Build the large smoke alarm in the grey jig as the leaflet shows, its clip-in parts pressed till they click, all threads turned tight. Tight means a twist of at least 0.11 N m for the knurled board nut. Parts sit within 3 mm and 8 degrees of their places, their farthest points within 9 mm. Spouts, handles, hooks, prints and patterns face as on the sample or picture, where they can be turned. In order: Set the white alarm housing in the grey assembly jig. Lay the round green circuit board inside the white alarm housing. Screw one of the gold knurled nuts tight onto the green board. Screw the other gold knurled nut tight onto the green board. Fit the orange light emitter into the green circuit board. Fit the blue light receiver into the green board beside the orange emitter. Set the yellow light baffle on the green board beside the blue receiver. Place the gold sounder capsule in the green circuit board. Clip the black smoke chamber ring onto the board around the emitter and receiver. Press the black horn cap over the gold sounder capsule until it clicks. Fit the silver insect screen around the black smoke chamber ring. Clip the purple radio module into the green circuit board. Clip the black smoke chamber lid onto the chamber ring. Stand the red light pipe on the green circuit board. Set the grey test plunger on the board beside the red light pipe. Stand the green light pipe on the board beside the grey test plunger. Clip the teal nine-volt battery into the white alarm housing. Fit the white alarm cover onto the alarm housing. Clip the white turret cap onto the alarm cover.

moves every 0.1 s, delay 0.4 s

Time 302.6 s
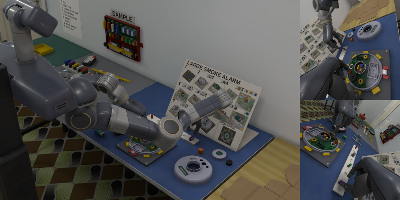C532 R543754593497600503427496568007t515531625i516562625m506544574r490540566l479539560e512705523 L482749594500600499400500503038t515490624i515417625m506456574r490460566l479461559e397723643

L459500536500496501500e448506499
L459500535500496501500e448505495
L459500535501496500500e448503491
L459500536501496500500
L461500533500497501500
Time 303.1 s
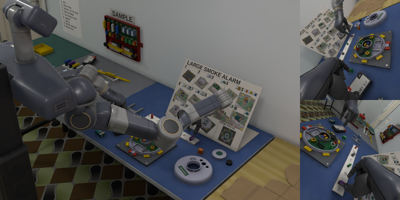C532 R543754593497600503427496569007t515531625i516562625m506544574r490540566l479539560e512705523 L460749613501600499400501496038t515490624i515417625m506456574r490460566l479461559e370729648

L476500520
L492499507
hold
L500500499500499500500
hold
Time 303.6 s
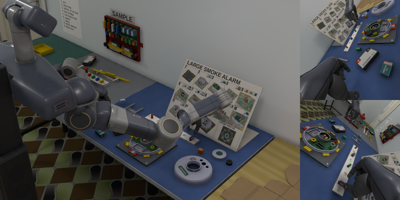C532 R543754593497600503427496569007t515531625i516562625m506544574r490540566l479539560e512705523 L438749633501600499401501489038t515490624i515417625m506456574r490460566l479461559e341731642

hold
hold
hold
L500500500
hold
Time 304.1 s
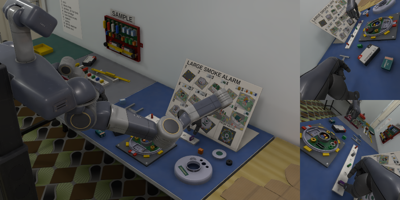C532 R543754593497600503427496569007t515531625i516562625m506544574r490540566l479539560e512705523 L436749634500600499401500488039t515490624i515417625m506456574r490460566l479461559e339731641

L500499500
hold
hold
hold
L482500515500499500500
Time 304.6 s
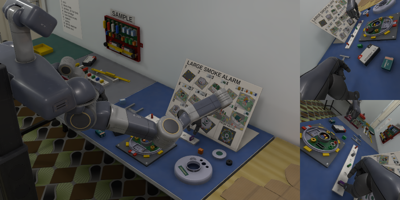C532 R543754593497600503427496569007t515531625i516562625m506544574r490540566l479539560e512705523 L436749634500600499401500488039t515490624i515417625m506456574r490460566l479461559e340731641

L465500530500497500500
L457499535500496500500e461494478
L458499535500496500500e465492479
L459500536500496500500e471493480
L460500536500497500500
L460500535500497500500
